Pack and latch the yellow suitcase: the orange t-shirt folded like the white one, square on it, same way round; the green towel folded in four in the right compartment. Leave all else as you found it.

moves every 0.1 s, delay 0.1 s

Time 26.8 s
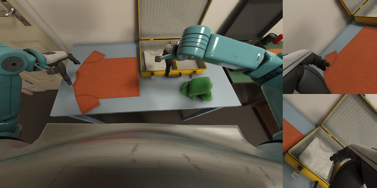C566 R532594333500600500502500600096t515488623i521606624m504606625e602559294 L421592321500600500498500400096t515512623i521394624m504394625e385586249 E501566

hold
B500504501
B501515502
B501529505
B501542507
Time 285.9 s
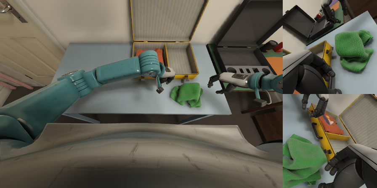C566 R596611308501600501443500582030t515525624i521569625m504569625e635521236 L532613317500600500413500450030t515476624i522431626m504431625e440580298 E501566

hold
R503501501500498501500t500501500
R507503503500497501500t501505499i500498500m500499500
R511505505501495501500t500502500
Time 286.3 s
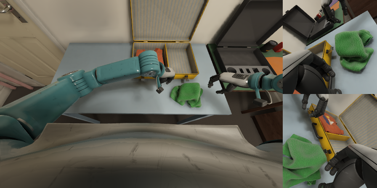C566 R597611308500600501441499581029t515525624i521569625m504569625e635521236 L532613317500600500413500450030t515476624i522431626m504431625e440580298 E501566

R515506506502494502500t500501500i500499500
R517509508503492502500t500504499i500497499m500498499
R518511510503490502500t500499500i500501500m500501500
R515513511504488503500t500502500i500498500m500499500
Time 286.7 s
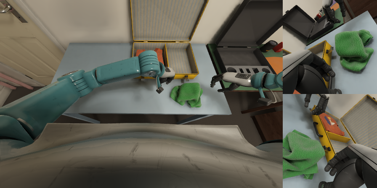C566 R603614311497600503434495575023t515529624i521566625m504568624e636527235 L532613317500600500413500450030t515476624i522431626m504431625e440580298 E501566

R511513511504487504500t500505499i500496499m500499500
R507514511504487504500t501509498i499494499m500497500
R505514511503487503500t500498501i500501501m500499501
R503514510503488503500
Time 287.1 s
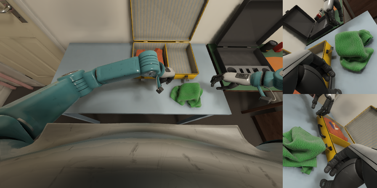C566 R607620316490599508422488561015t516534623i521562624m504566625e636537239 L532613317500600500413500450030t515476624i522431626m504431625e440580298 E501566

R502512509502490503500
R501510506502493502500
R501507504501495501500
Rt500499500
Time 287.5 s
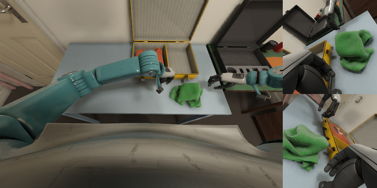C566 R607624319485598509415483550023t515528625i521566626m504567626e635546244 L532613317500600500413500450030t515476624i522431626m504431625e440580298 E501566

R500501501
hold
hold
R500502499t500503499i500498499m500499499
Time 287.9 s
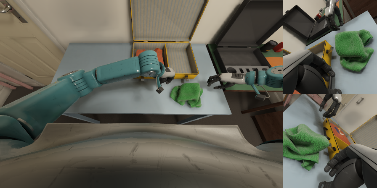C566 R607625319485598509415483549024t515527625i521566626m504567626e635547245 L532613317500600500413500450030t515476624i522431626m504431625e440580298 E501566

R500503497t500507499i500495499m500497499
R499504496500499500500t500502500i500499500m500499500
R498505495t500504499i500498500m500499500
R497507494500499500500t500498500i500502500
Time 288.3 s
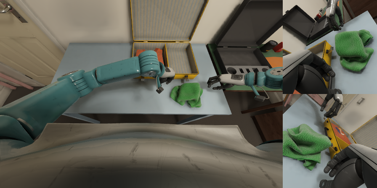C566 R607626318485598509414483548017t515532624i521563625m504565625e635547245 L532613317500600500413500450030t515476624i522431626m504431625e440580298 E501566

R497508493500499499500
R497509493500498499500t500497501
R496509494
R495509495500498500500
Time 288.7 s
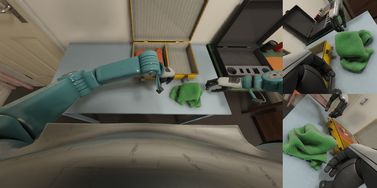C566 R606630316486599508413484547020t515530624i521564625m504565625e635548244 L532613317500600500413500450030t515476624i522431626m504431625e440580298 E501566

R494508495499498500500
R494508497
R492507500500499499500
R491506501
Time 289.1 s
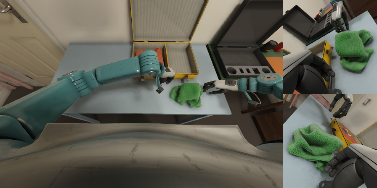C566 R603633314486599507412484545020t515529624i521564625m504565625e634549244 L532613317500600500413500450030t515476624i522431626m504431625e440580298 E501566

R490505502
R490503503
R490502503
R491501503
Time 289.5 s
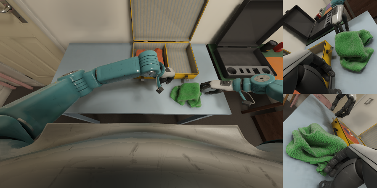C566 R599635315486599508412484545020t515529624i521564625m504565625e634551245 L532613317500600500413500450030t515476624i522431626m504431625e440580298 E501566

R492502502
R495503502
R497504501
Ri500500501
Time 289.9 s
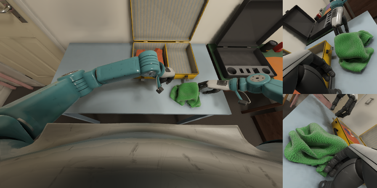C566 R597636316486599508412484545020t515529624i521564625m504565625e634552246 L532613317500600500413500450030t515476624i522431626m504431625e440580298 E501566

hold
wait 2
R501502499
R503502499
R505502498
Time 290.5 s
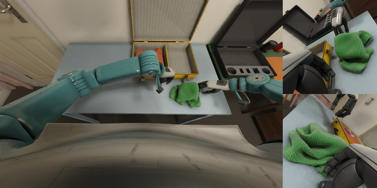C566 R597636316486599508412484545020t515530624i521564626m504565625e633553246 L532613317500600500413500450030t515476624i522431626m504431625e440580298 E501566

R506502497
R508501497
R508501497t500497500
R508502497
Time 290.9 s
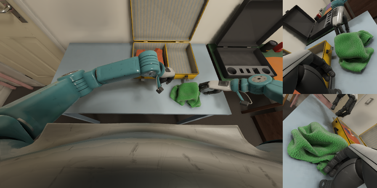C566 R599636315486599508412484545018t516532624i521564626m504565625e634552246 L532613317500600500413500450030t515476624i522431626m504431625e440580298 E501566

R508502497t499496501
R508501498t499495501
R508501498 L500500500
R506502498t499494501
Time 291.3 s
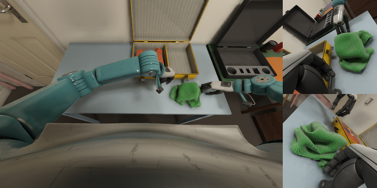C566 R602636314486599508412484545018t515531624i521564626m504565625e634552245 L532613317500600500413500450030t515476624i522431626m504431625e440580298 E501566

R504502498
Rt499494502
R502502499
Rt499494502
Rt499493501
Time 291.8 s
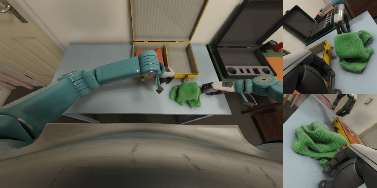C566 R603636314486599508412484545018t515531624i521564626m504565625e634551245 L532613317500600500413500450030t515476624i522431626m504431625e440580298 E501566

hold
R500501500499500499500t499492501
R496498501498500496500
R492497503497500495500
R490497504497500495500t500498500
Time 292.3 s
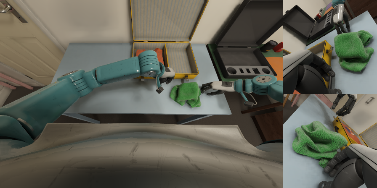C566 R602636314490599506411488545024t514525625i521564626m504565625e634551245 L531613317500600500413500450030t515476624i522431626m504431625e439580298 E501566

R489499504498500495500t501504499
R489499504498500495500t501505499
R490501504
R492504503499500498500
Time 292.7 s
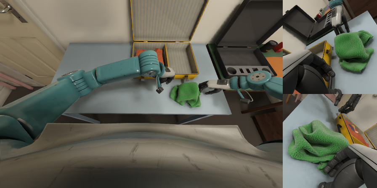C566 R598635315496600502411495545022t515527624i521564626m504565625e634551246 L532613317500600500413500450030t515476624i522431626m504431625e440580298 E501566

R496506501499500498500
hold
R500502500i500501500
hold
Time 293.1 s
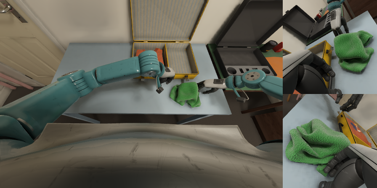C566 R596636316498600501411498545020t515529624i521563625m504565625e633552248 L532613317500600500413500450030t515476624i522431626m504431625e440580298 E501566

Ri500502500
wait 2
R500503499
Ri500503500
hold
R501503500i500503501
hold
Ri500503501
R500502500499500499500i500504501
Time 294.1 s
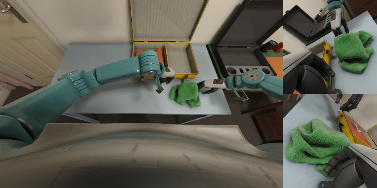C566 R596637316498600501411498545020t515529624i521563625m504565625e633553248 L532613317500600500413500450030t515476624i522431626m504431625e440580298 E501566

R500502500498500497500
R501502499498500495500
R503502498498500494500i500504502
R506502498498500495500
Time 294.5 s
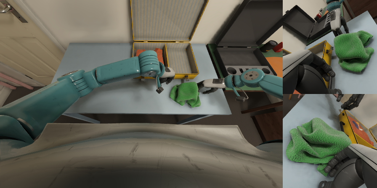C566 R597636316503600499411503545021t515529624i521565625m504565625e633552248 L532613317500600500413500450030t515476624i522431626m504431625e440580298 E501566

R510503497498500497500
R512504496
R513505496i500498500
R513505496i500497499
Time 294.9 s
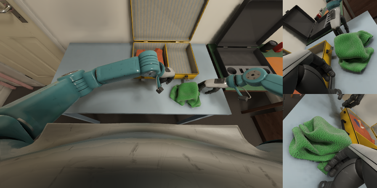C566 R600636315505600498411506545023t515529624i521569627m504565625e634551248 L532613317500600500413500450030t515476624i522431626m504431625e440580298 E501566

R511505496i500496499
R509505496i500495499
R508504497i500496499
R506504497i500496499
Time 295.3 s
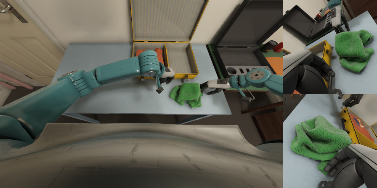C566 R603636314505600498411506545021t515529624i521565626m504565625e634550247 L532613317500600500413500450030t515476624i522431626m504431625e440580298 E501566

R504504498
hold
Ri500498500
hold
R502503499
R502500498501500502500
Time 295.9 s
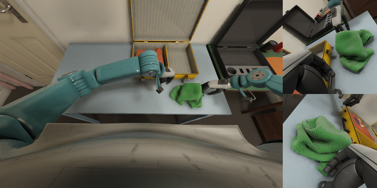C566 R604636314506600498411506545020t515529624i521563625m504565625e634550247 L532613317500600500413500450030t515476624i522431626m504431625e440580298 E501566

R502497498502500504500
R500496500503500505500i499500500
R497497501503500505500i500501500
R494499502502500505500
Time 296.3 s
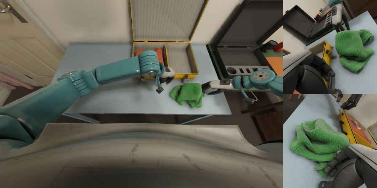C566 R603635314500600501411500545020t515529624i521563625m504565625e634549246 L532613317500600500413500450030t515476624i522431626m504431625e439580298 E501566

R494501502502500504500
R496505502i500501500
R499507500
R500505500
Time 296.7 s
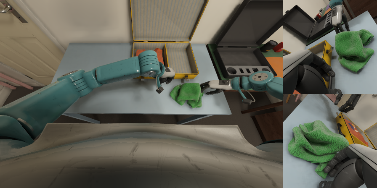C566 R601636315496600503411495545020t515529624i521563625m504565625e634551246 L532613317500600500413500450030t515476624i522431626m504431625e440580298 E501566

hold
hold
Rt500505500i500496500m500496500
hold
Ri500496500m500496500
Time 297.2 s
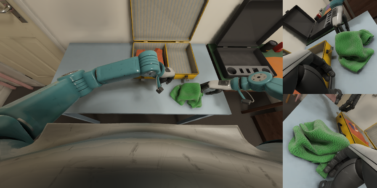C566 R601636315495600503411495545016t515531624i521562625m504563625e634551246 L532613317500600500413500450030t515476624i522431626m504431625e440580298 E501566

Rt500504500i500495500m500496500
Rt500504500m500496500
Rt500504500i500495500m500495500
Rt500504500i500494500m500495500
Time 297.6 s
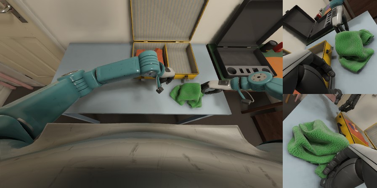C566 R601636315495600503411494545007t515536624i521558626m504558625e634551246 L532613317500600500413500450030t515476624i522431626m504431625e440580298 E501566

Rt500504500i500494500m500495500
Rt500504500i500493499m500495500
Rt500504500i500492498m500495500
Rt500505500i500493498m500495500
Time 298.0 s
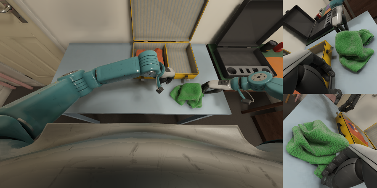C566 R601636315495600503411494545000t515540624i521553626m504551625e634551246 L532613317500600500413500450030t515476624i522431626m504431625e440580298 E501566

Rt500506500m500496500
hold
Rt500505498i499497499
Rt501511496i498492497m501495498
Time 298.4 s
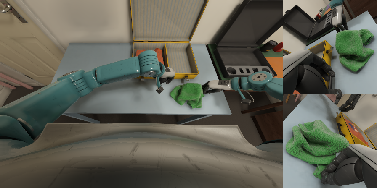C566 R601636315495600503411495545000t515542626i522550626m504548626e634551246 L532613317500600500413500450030t515476624i522431626m504431625e440580298 E501566

Rt502516494i498488495m501494497
Rt502517495
hold
Rt502516494
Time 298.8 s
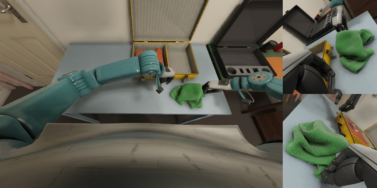C566 R601636315495600503411495545000t514543625i521550625m504547626e634551246 L532613317500600500413500450030t515476624i522431626m504431625e440580298 E501566

hold
hold
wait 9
R501500499
R502497498
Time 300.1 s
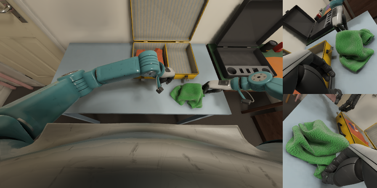C566 R601636315496600503411495545000t514544625i522550625m504548626e634551246 L532613317500600500413500450030t515476624i522431626m504431625e440580298 E501566

R502494498
R502493499m500494497
R501492500
R501493500
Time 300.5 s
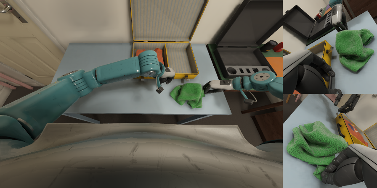C566 R602634314496600503411495545000t514544625i522550625m504548626e634550245 L532613317500600500413500450030t515476624i522431626m504431625e440580298 E501566

R502493499
R502493499t501500500i499500500m501503500
Rt502499500i500501500
hold
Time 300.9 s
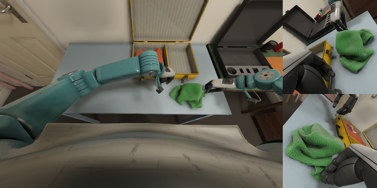C566 R603631314496600503411495545000t514543625i521550626m504548626e635547244 L532613317500600500413500450030t515476624i522431626m504431625e440580298 E501566

R500500500t501502499i500499499m500501499
Rt501503499i499498499m500500499
Rt501504499i499497499
Rt501504499i499496499m500499500
hold
Rt501503499i500497499
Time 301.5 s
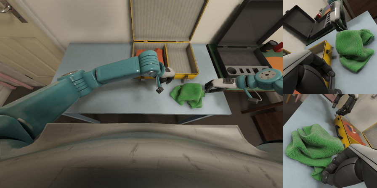C566 R603631314496600503411495545000t514543625i521552626m504550625e635547244 L532613317500600500413500450030t515476624i522431626m504431625e440580298 E501566

Rt501502499i500498499
hold
hold
Ri500497499
Rt501503498
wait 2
R500499500500502500500
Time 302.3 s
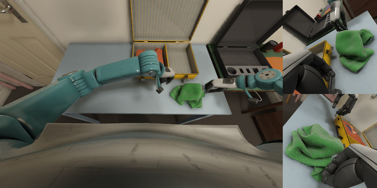C566 R603631314496600503411495545000t514542624i522551625m504550625e635547244 L532613317500600500413500450030t515476624i522431626m504431625e440580298 E501566

R501498499500505500500t501498500i500504500m500505500
R501497499499509500500t500486501i501514501m500511501
R502496499499512500500t500479500i501518501m500523502
R502496499499515499500t500482500i500517500m500516500
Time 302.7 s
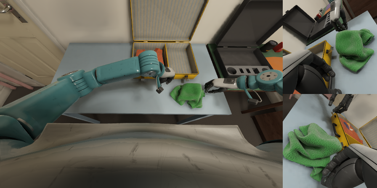C566 R603630314496600502416495553009t514535624i522559626m504558626e635546243 L532613317500600500413500450030t515476624i522431626m504431625e440580298 E501566

R502496498499517499500m500511499
R501496498499518499500
R502496498499518499500t501499501i499501500
R501497498499518499500
